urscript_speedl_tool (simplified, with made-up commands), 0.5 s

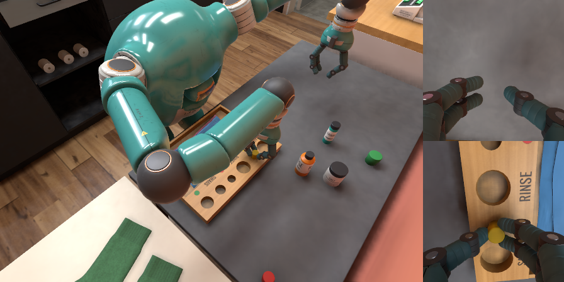R 134 604 431, -5 100 4, -73 -6 68, 8, tips 0 -13 144, 12 13 146, -12 13 146. L 370 508 692, 0 100 0, 74 0 -68, 24, tips 0 21 146, 12 -20 147, -12 -20 147. Base. Camera 654, 0 79 62, 100 -1 0

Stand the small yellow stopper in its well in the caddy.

right: speedl(in_tool([-0.001, 0.000, 0.009, 0.01, 0.01, -0.25]), a=5)
right: rq_move(255)
right: set_thumb([0.000, 0.000, 0.000])
right: set_index([0.000, 0.000, 0.000])
right: set_middle([0.000, 0.000, 0.000])
left: speedl(in_tool([0.000, 0.000, 0.000, 0.00, 0.00, 0.00]), a=5)
left: rq_move(206)
left: set_thumb([0.000, 0.000, 0.000])
left: set_index([0.000, 0.000, 0.000])
left: set_middle([0.000, 0.000, 0.000])
set_base([0.000, 0.000, 0.000])
